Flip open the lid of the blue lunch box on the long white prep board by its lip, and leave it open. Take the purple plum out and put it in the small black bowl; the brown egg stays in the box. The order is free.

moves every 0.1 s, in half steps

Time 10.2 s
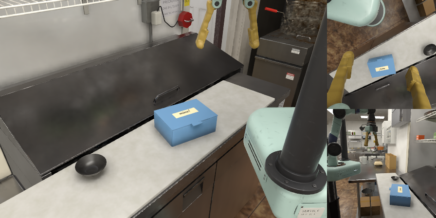C532 R536544389500600500400500498100e580494364

hold
R500506500
R500518500e500518500
R500532500e500536500
R500536500e500542500
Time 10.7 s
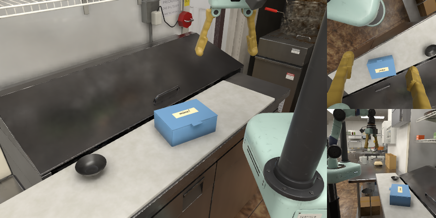C532 R536549389500600500400500498100e579498364

R500528500e500530500
hold
hold
hold
hold
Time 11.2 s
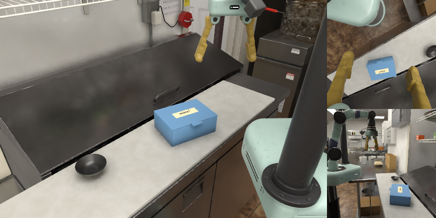C532 R536551389500600500400500498100e579501364

hold
R500532516502492501460
R498564534502484501460
R497582546502480504460
R494592549503478505500
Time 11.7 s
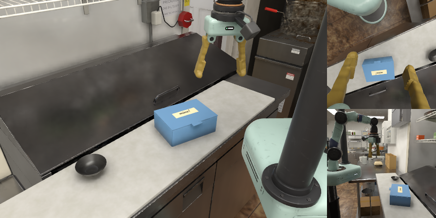C532 R535565396498600500401498487076e578502366

R494596552508476506460
R494596552512476507460
R494596552517476511460
R494596552520476516460
R493594553529478521460
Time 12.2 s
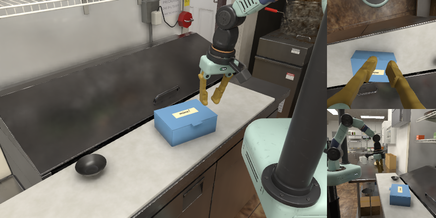C532 R534592410487599511407492465014e572505373

R493590553535478523500
R493578548535480523500
R494562539533486519500
R500534523521492512500
hold
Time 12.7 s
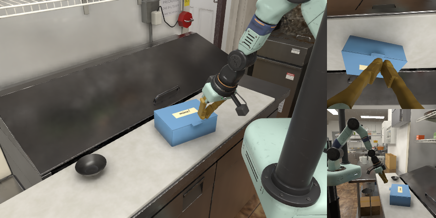C532 R532608419470590532414489451000e567511382

hold
hold
hold
hold
R498528503509500507500
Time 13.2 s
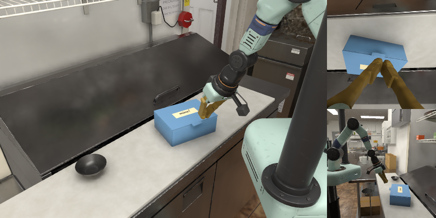C532 R532608420469589533414488451000e567511382

R496554505517500517500
R496570505521500519500
R496572505519500518500
R494558511516500512500
R492536517511500509500
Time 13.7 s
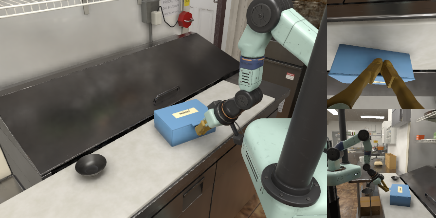C532 R530625422458578546416485449000e557527393

R492514517
R496494512
R498478506
R499468504
R498454506
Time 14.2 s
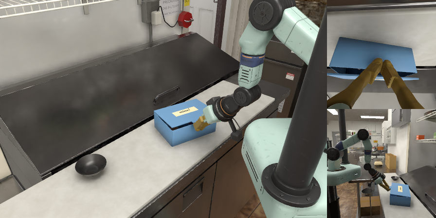C532 R529621424457577547416484448000e558526393

R495442509
R493432515501500498500
R488428521500502497500
R482428532498502496500
R476430542498500496500
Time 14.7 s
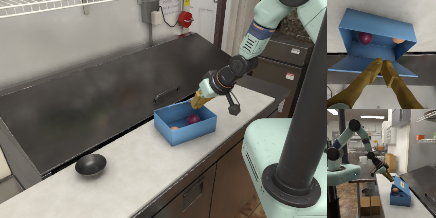C532 R526602430459578547415486449000e566513384

R473434553500500497500
R470442560501502496500
R466452568499502494500
R464464571
R463476572500500497500
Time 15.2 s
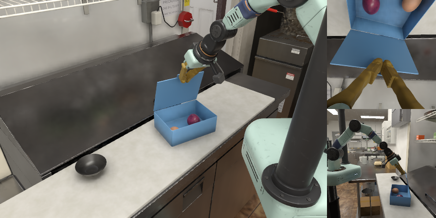C532 R517589447463581546414489450000e567513386

R463486572500500497500
R465496569500500497500
R468504562500500497500
R476510550501502498500
R480510538
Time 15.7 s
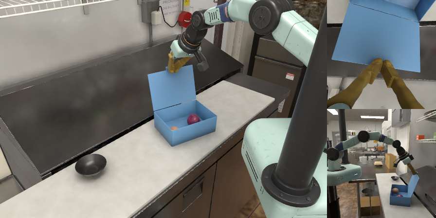C532 R509589463466583545414491450000e560529396

R488508521
hold
hold
hold
R516510477493488487540
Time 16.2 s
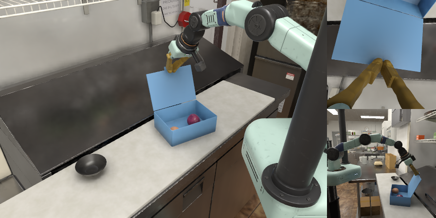C532 R508590464466583545414492450000e559533398

R530522453487474472540
R540534450488462464540
R545544457490456464540
R546550465491452467540
R545552469489450468525
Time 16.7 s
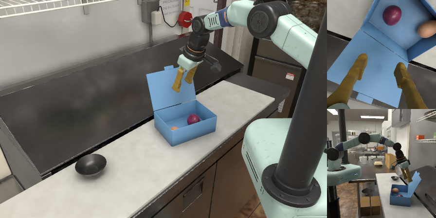C532 R519600453480594526439509421058e560531398

R547554471488448470500
R547554471488448473500
R541548474488454477500
R533536478488462483500
R518520487493478489500
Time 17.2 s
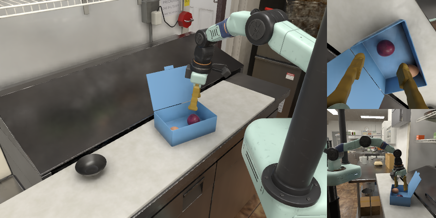C532 R529613446492599510478508403064e560536401

hold
hold
hold
R500528497498500499500
R500556497
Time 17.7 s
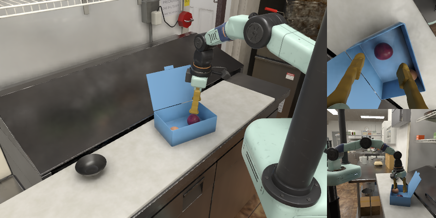C532 R529617446494599509480508402064e560538401

R497564500498500499500
R496560505
R496552505
R498544503
R499526502
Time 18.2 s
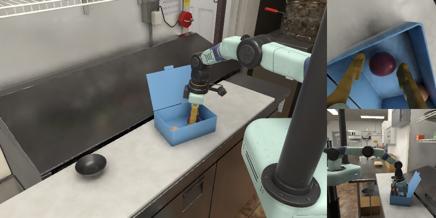C532 R528631446495600508480507402064e558551403

hold
hold
R500498500500500500476
hold
hold
hold
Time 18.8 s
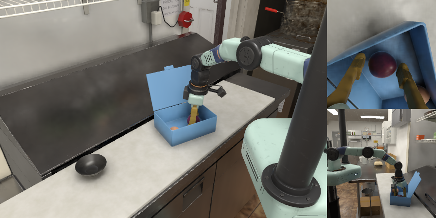C532 R528632447494599509480507402054e558552403

hold
hold
hold
hold
R503466500
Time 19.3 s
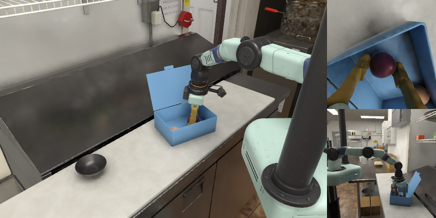C532 R528631447495599508480507402044e558552403

R502430497
R501406493502500501500
R494400488502500504500
R467420471507500508500
R438450453512500514500
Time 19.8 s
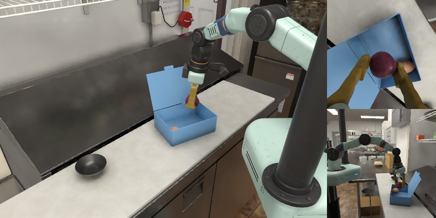C532 R524609442490599513479511403044e559533398

R418478442515500520500
R409494438516500525500
R406502438513498528500
R409502438509498530500
R408502436508498532500
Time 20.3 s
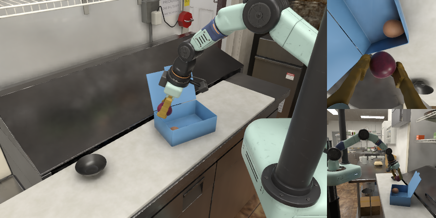C532 R500608426468591525476518405044e553525387

R408502436507496533500
R406502435504496534500
R404502434501496534500
R404500434501496534500
R406500432498496534500
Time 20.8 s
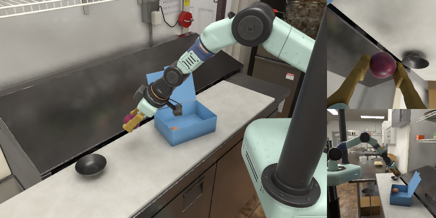C532 R475608410442577527474513404044e546529379

R405502429497494533500
R407506428497492533500
R414518431495492529500
R425528440494494523500
R439534451493496518500
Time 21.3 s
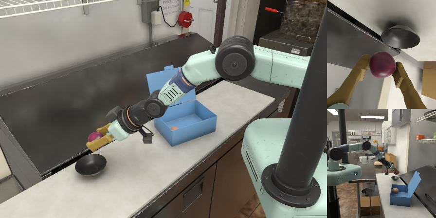C532 R453613394424562521476503403044e537544372

R455536464494496513500
R476522478
R492508491
hold
hold
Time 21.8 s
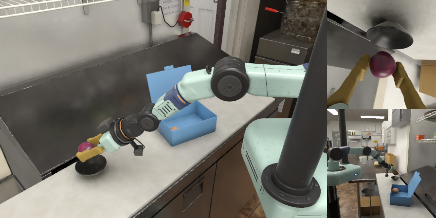C532 R448617390421559518478500403044e536554370

R501514498
R501530498498500499500
R501536498
R501534498500498497500
R501528498
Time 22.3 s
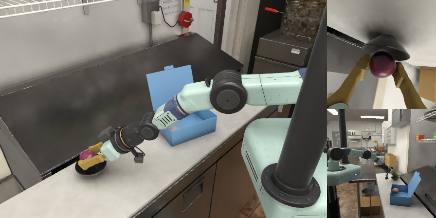C532 R448625390422560517478500402044e536561370

R503522500
hold
R501502498
hold
hold
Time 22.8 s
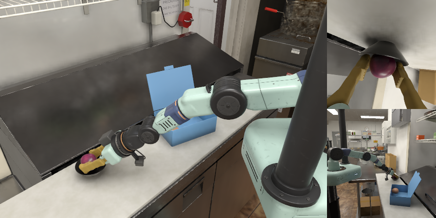C532 R448627389422560517479500402044e536564370

R500500500500500500510
R502500501500500500507
hold
hold
hold
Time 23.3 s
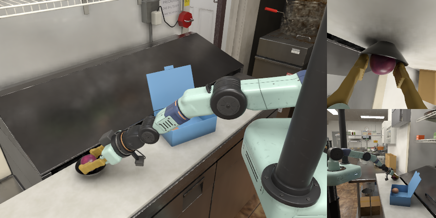C532 R448627389422560517479500402050e536564370

hold
R500496500
R501482498
R504464498500500500540
R512444497500500497540
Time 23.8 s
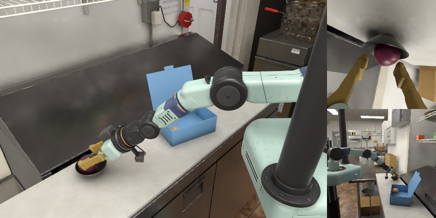C532 R449622389422560517479500402051e536559370

R525432494499500494540
R537426492498500493540
R542424490498500490527
R537434492498500490500
R528450494498500493500
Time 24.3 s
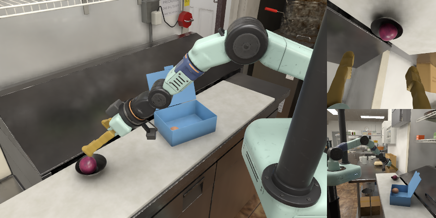C532 R458603387426566516479500402099e540534369

R517474498
R506492499500500497500
hold
hold
hold
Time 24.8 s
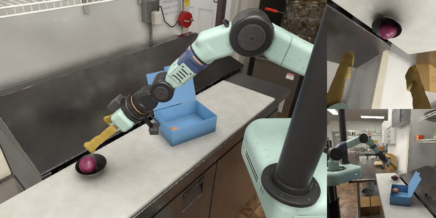C532 R460601387427567516479500402099e541530369

hold
hold
hold
hold
hold
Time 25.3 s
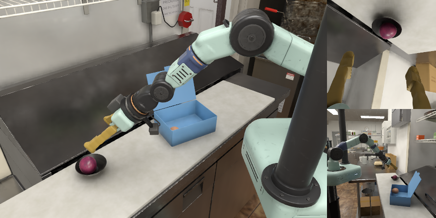C532 R460601387427567516479500402099e541530369

done
